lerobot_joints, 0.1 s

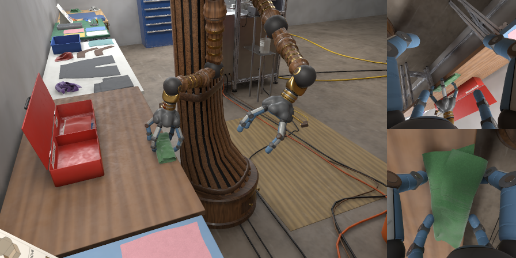R joints 73 -23 22 125 -1 -92 -95, -33 -577 859, -17 -18 -97, 98 3 -18, 122, tips 0 -71 179, 70 0 179, 0 70 179, -70 0 179. L joints -49 60 -34 26 65 -74 -170, 406 -546 990, -44 -39 -81, 70 -72 -2, 160, tips 0 89 179, 90 0 179, 0 -90 179, -90 0 179. Torso joints 530. Base. Camera 643 -1505 1599, -41 76 -51, 89 46 -3
{"right_j1.pos": 72.8, "right_j2.pos": -23.2, "right_j3.pos": 21.5, "right_j4.pos": 124.9, "right_j5.pos": -0.8, "right_j6.pos": -92.0, "right_j7.pos": -94.6, "right_grip.pos": 62, "right_thumb_x.pos": 0.0, "right_thumb_y.pos": -71.3, "right_thumb_z.pos": 178.9, "right_index_x.pos": 70.3, "right_index_y.pos": 0.0, "right_index_z.pos": 179.1, "right_middle_x.pos": -0.1, "right_middle_y.pos": 70.0, "right_middle_z.pos": 179.0, "right_ring_x.pos": -69.9, "right_ring_y.pos": -0.1, "right_ring_z.pos": 178.8, "left_j1.pos": -49.2, "left_j2.pos": 60.0, "left_j3.pos": -33.7, "left_j4.pos": 25.7, "left_j5.pos": 65.1, "left_j6.pos": -74.4, "left_j7.pos": -169.9, "left_grip.pos": 82, "left_thumb_x.pos": 0.0, "left_thumb_y.pos": 89.4, "left_thumb_z.pos": 178.5, "left_index_x.pos": 89.6, "left_index_y.pos": 0.1, "left_index_z.pos": 178.9, "left_middle_x.pos": 0.0, "left_middle_y.pos": -89.9, "left_middle_z.pos": 178.7, "left_ring_x.pos": -90.1, "left_ring_y.pos": 0.0, "left_ring_z.pos": 179.1, "t1.pos": 530.3, "forward.pos": 0.0, "left.pos": 0.0, "turn_left.pos": 0.0}

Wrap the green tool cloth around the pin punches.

{"right_j1.pos": 72.7, "right_j2.pos": -23.6, "right_j3.pos": 21.1, "right_j4.pos": 125.0, "right_j5.pos": -1.2, "right_j6.pos": -91.5, "right_j7.pos": -94.1, "right_grip.pos": 59, "right_thumb_x.pos": 0.0, "right_thumb_y.pos": -66.6, "right_thumb_z.pos": 178.5, "right_index_x.pos": 63.0, "right_index_y.pos": 0.0, "right_index_z.pos": 178.6, "right_middle_x.pos": -0.1, "right_middle_y.pos": 62.8, "right_middle_z.pos": 178.5, "right_ring_x.pos": -62.8, "right_ring_y.pos": -0.1, "right_ring_z.pos": 178.3, "left_j1.pos": -49.1, "left_j2.pos": 60.0, "left_j3.pos": -33.8, "left_j4.pos": 25.8, "left_j5.pos": 65.1, "left_j6.pos": -74.4, "left_j7.pos": -169.9, "left_grip.pos": 82, "left_thumb_x.pos": 0.0, "left_thumb_y.pos": 89.6, "left_thumb_z.pos": 178.5, "left_index_x.pos": 90.2, "left_index_y.pos": 0.1, "left_index_z.pos": 178.4, "left_middle_x.pos": 0.0, "left_middle_y.pos": -89.4, "left_middle_z.pos": 178.5, "left_ring_x.pos": -90.2, "left_ring_y.pos": 0.0, "left_ring_z.pos": 178.5, "t1.pos": 530.3, "forward.pos": 0.0, "left.pos": 0.0, "turn_left.pos": 0.0}
